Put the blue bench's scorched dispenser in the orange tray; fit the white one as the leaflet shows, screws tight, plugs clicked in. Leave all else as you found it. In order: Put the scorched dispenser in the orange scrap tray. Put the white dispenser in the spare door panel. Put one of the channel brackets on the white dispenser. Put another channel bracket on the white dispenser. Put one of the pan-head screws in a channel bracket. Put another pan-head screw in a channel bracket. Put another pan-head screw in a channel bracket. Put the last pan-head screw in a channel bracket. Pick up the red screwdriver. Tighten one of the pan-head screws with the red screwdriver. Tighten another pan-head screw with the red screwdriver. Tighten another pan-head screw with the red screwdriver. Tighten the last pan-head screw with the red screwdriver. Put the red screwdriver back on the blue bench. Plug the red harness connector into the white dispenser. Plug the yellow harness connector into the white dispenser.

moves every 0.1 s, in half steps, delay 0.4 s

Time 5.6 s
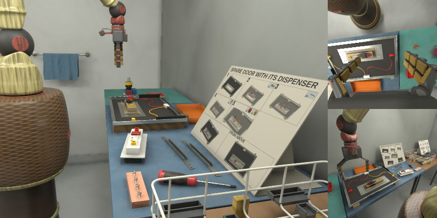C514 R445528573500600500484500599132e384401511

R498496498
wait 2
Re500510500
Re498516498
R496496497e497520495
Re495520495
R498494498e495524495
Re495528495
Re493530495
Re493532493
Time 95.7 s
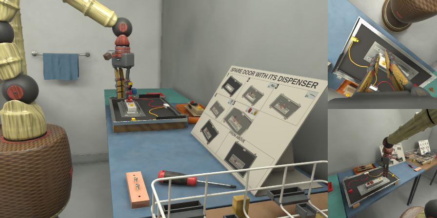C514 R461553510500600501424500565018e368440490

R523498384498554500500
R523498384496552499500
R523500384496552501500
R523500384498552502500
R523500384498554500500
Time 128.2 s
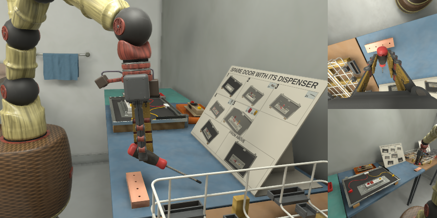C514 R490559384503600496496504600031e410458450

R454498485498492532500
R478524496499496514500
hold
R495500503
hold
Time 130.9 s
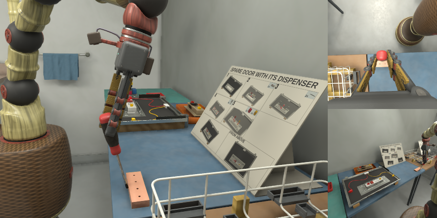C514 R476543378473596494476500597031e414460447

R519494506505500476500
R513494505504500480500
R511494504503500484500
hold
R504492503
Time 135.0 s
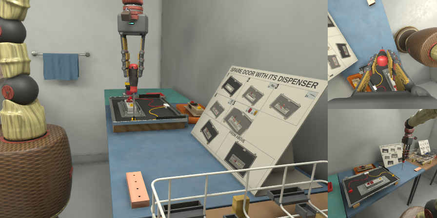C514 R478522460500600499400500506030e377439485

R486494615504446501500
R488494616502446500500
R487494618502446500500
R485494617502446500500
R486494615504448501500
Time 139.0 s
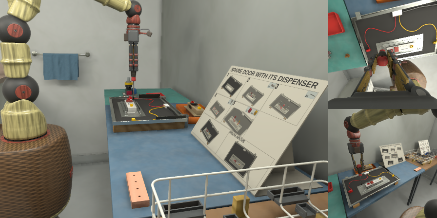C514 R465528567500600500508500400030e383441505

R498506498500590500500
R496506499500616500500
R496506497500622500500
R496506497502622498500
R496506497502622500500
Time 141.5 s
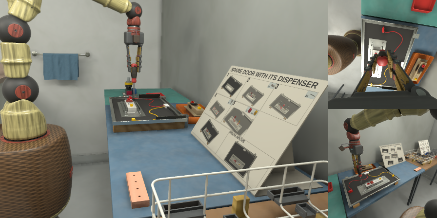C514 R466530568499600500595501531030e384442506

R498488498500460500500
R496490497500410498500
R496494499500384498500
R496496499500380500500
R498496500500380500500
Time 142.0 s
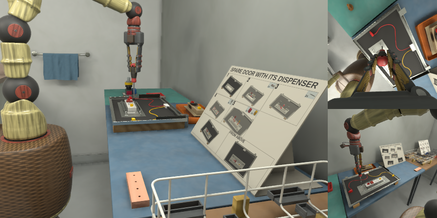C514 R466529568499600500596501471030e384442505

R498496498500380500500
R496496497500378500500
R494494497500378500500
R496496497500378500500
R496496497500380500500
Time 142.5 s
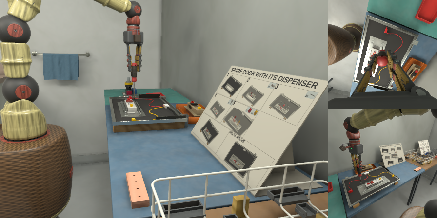C514 R465529568500600500575500566030e383442505

R497496495500380500500
R497496495500378500500
R497496495500378500500
R499496496500380500500
R499496496500380498500
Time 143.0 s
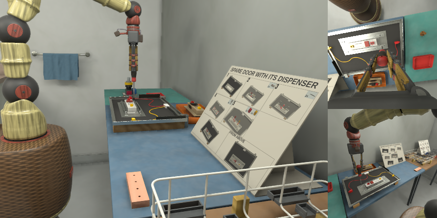C514 R465529568500600500478500598030e383441505

R499496496500378498500
R499496496500378500500
R498496498500378500500
R500496498500380500500
R499496496500380498500
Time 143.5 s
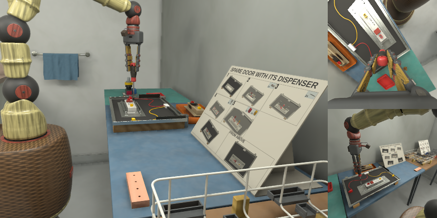C514 R465529567500600500404500528030e383441505

R499496496500378498500
R499496496500386500500
R500502498500426500500
R500508498500470500500
hold
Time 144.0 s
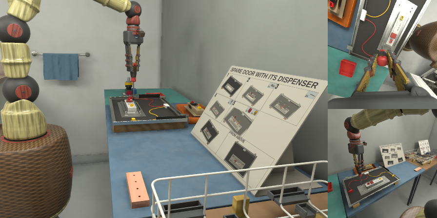C514 R465529567500600500430500429030e383441505

hold
R496500497500548500500
R496500497500596500500
R496500499500620502500
R496500499500622502500
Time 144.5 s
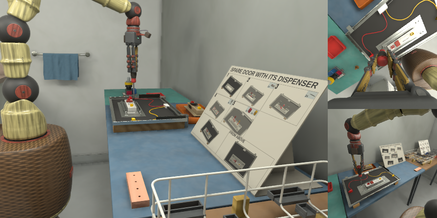C514 R465530567500600500467500406030e383441505

R496500499502624500500
R496500497502624500500
R496500499502624500500
R498500500502624500500
R498500500502624500500
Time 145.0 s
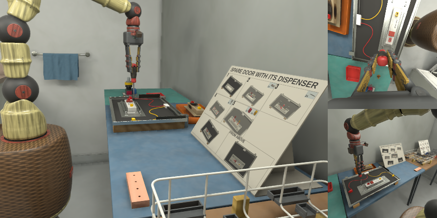C514 R465530567500600499408500462030e383442505

R498500500502624500500
R498500500502622500500
R498500500502622498500
R498500500502624498500
R498500500502624498500
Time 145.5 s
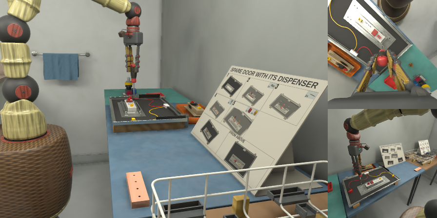C514 R465530568500600499422500563030e383442505

R500500498502624498500
R500500498502622498500
R500500498502622498500
R500500498500624498500
R500500498500624498500
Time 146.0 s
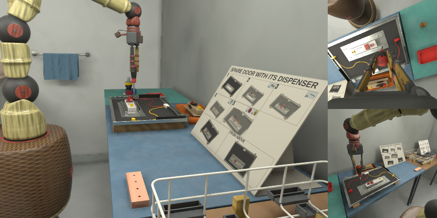C514 R465530568500600499518501598030e383442506

R501500496500624498500
R499500496500624498500
R499500494500616498500
R499494496500576498500
R499488496500524498500
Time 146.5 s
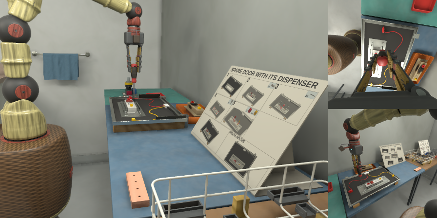C514 R466530568499600499595501531030e384442506

R498488498500458498500
R496490497500410498500
R494494499500384500500
R496496499500380500500
R498496500500380500500
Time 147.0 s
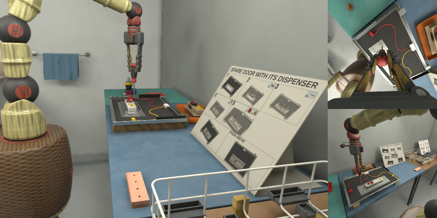C514 R466529568500600500596500471030e384442505

R498496498500380500500
R496496497500378500500
R496496497500378500500
R496496497500378500500
R496496497500380500500
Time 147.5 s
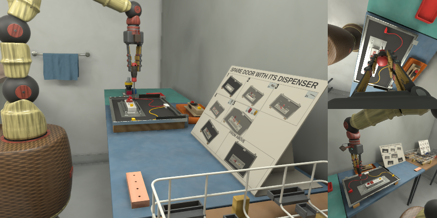C514 R465529568500600500575500566030e383442505

R497496495500380500500
R497496495500378500500
R497496495500378500500
R499496496500380500500
R499496496500380498500
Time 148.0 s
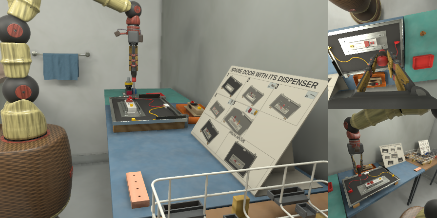C514 R465529568500600500478500598030e383441505

R499496496500378498500
R497496495500378500500
R499496496500378500500
R500496498500380500500
R500496498500380498500
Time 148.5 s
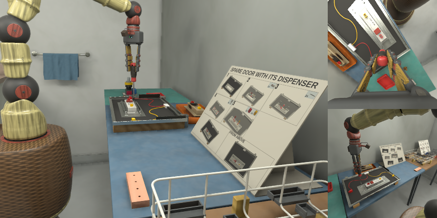C514 R465529568500600500404500528030e383441505

R500496498500378498500
R499496496500386500500
R499502496500426500500
R498508498500478500500
R496506497500542500500
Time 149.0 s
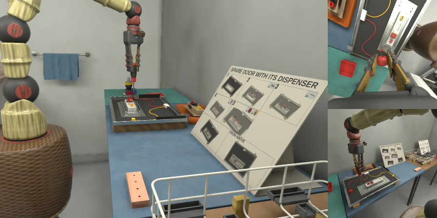C514 R465529567500600500430500429030e383441505

R496500497500592500500
R496500497500616500500
R496500499500622500500
R496500499502624500500
R496500499502624500500
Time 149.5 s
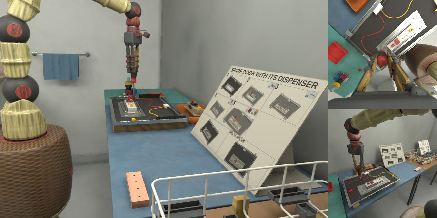C514 R465530567500600500448500415030e383442505

R498500500502622500500
R498500500502622500500
R498500500502624500500
R498500500502624500500
R498500500502624500500
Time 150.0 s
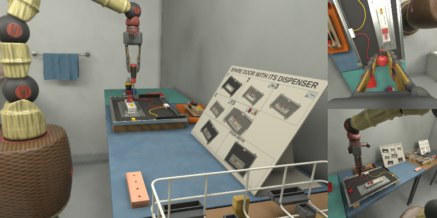C514 R465530567500600499400501504030e383442505

R498500500502624498500
R498500500502622498500
R498500500502622498500
R500500498502624498500
R500500498502624498500
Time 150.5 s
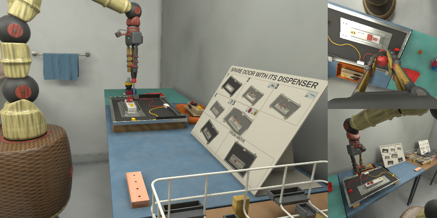C514 R465530568500600499456501590030e383442506

R500500498502624498500
R500500498502624498500
R501500496500624498500
R501500496500622498500
R499500496500622498500
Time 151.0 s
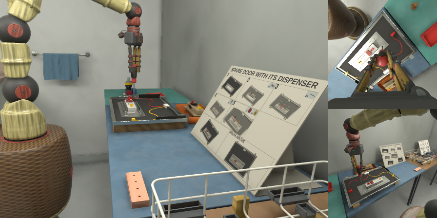C514 R465530568500600499557501582030e384442506

R499500496500616498500
R499500496500576498500
R498500498500532498500
R498500498
hold
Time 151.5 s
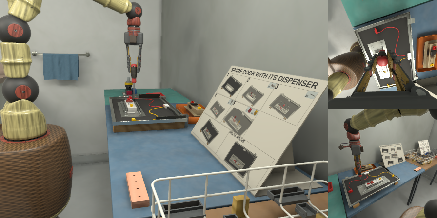C514 R466530568499600500599501490030e384442506

hold
R499494496
R498488498500494500500
R498488498500454498500
R498490498500408498500
R496494497500384500500
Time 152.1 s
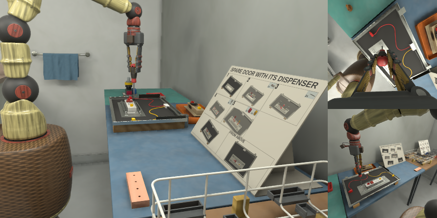C514 R466530568500600500594500467030e384442506

R496496499500380500500
R496498499500380500500
R496496499500378500500
R496494497500378500500
R496496497500380500500
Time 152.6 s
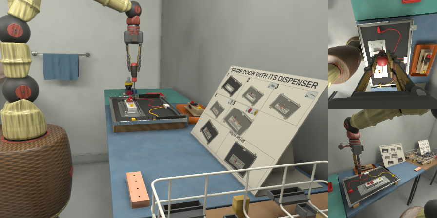C514 R466529568500600500596500529030e383442505

R497496495500380500500
R496496497500378500500
R496496497500378500500
R497496495500380500500
R499496496500380500500
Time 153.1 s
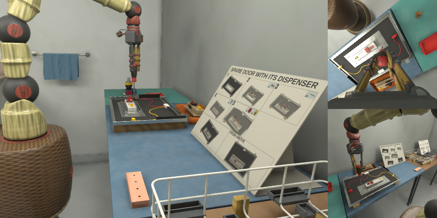C514 R465529568500600500521500598030e383442505

R499496496500378500500
R499496496500378498500
R499496496500378498500
R499494496500380500500
R499496496500380500500
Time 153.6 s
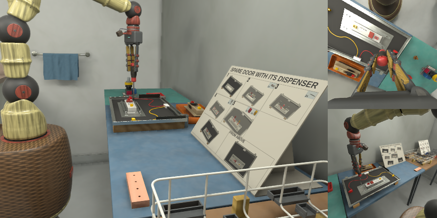C514 R465529568499600500424499565030e383442505

R501496496500378500500
R499496496500378498500
R498496498500378498500
R498498498500386500500
R500502498500426500500
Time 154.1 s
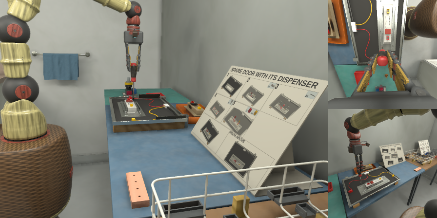C514 R465529567500600500406500465030e383442505

R500506498500478500500
R496506497500542500500
R494500497500592500500
R494500497500616500500
R496500497500622500500
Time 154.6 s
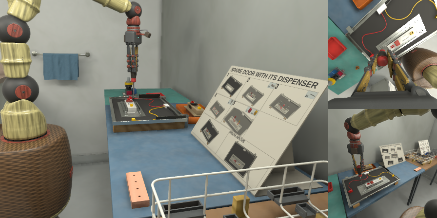C514 R466530567500600500466500406030e383442505

R498500500502622500500
R498500500502622500500
R498500500502622500500
R498500500502622500500
R498500500502622500500
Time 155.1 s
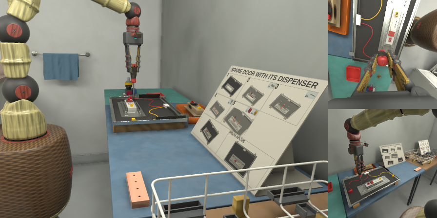C514 R465530567501600500407500462030e383442505

R498500500502622500500
R498500500502622498500
R498500500502622498500
R498500500502622498500
R500500500502624498500
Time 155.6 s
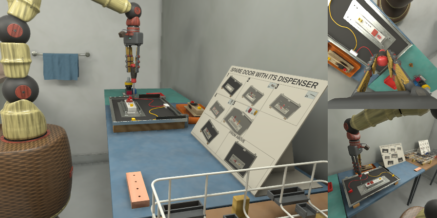C514 R465530568500600499422500563030e383442505

R500500498502624498500
R500500498502622498500
R500500498502622498500
R500500498500622498500
R500500498500622498500
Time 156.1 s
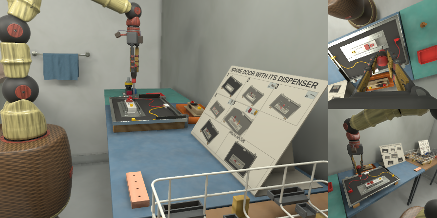C514 R465530568500600499519501598030e384442506

R501500496500622498500
R499500496500622498500
R499500496500614498500
R499494496500574498500
R499488496500524498500
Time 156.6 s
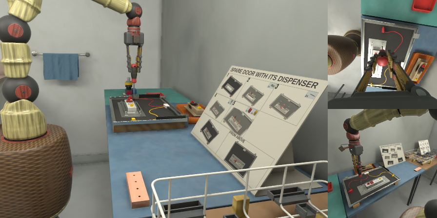C514 R466530568499600499595501531030e384442506

R498488498500460498500
R498490498500410498500
R496494499500384500500
R496496499500380500500
R496496499500378500500
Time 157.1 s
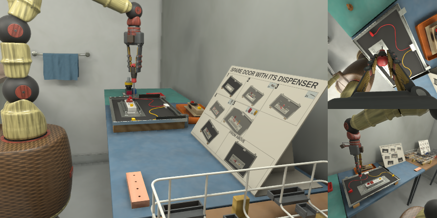C514 R466529568500600500596500471030e384442506

R496496497500378500500
R496496497500380500500
R496496497500380500500
R496496497500378500500
R497496495500378500500
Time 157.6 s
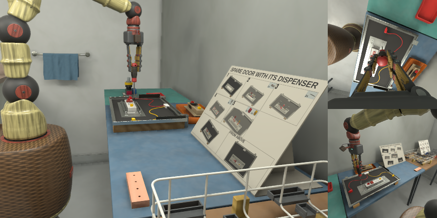C514 R465529568500600500575500566030e383442505

R497496495500380500500
R497496495498380500500
R499496496498378500500
R498496498500378500500
R499496496500378500500
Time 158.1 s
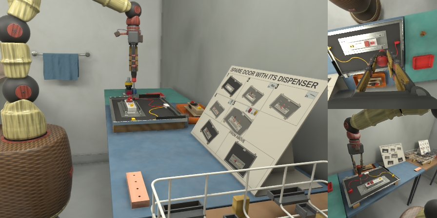C514 R465529568500600500478500598030e383442505

R499496496500380500500
R499496496500380500500
R499496496500378500500
R499496496500378500500
R499494496500378500500
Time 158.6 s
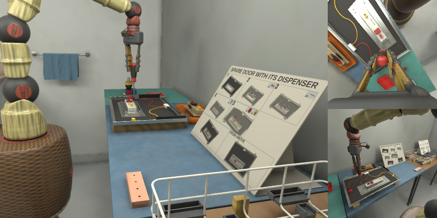C514 R465529567500600500404500527030e383442505

R500494498500380500500
R500496498502386500500
R500504498502426500500
R498508498500470500500
R496506497
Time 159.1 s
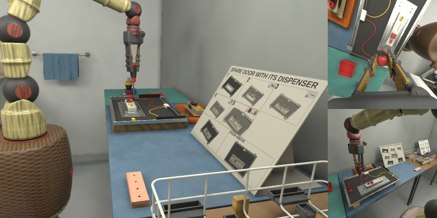C514 R465529567500600499430499429030e383442505

hold
hold
R499500496500500500500
hold
R498500498
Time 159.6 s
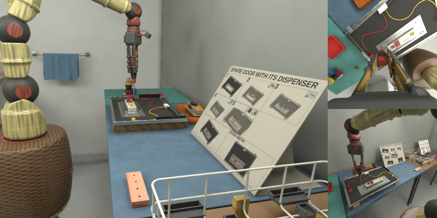C514 R465530567500600500467500406030e383442505

R498500498500508500500
R496500497500548500500
R496500497500592500500
R496500499500618500500
R496500499500622500500
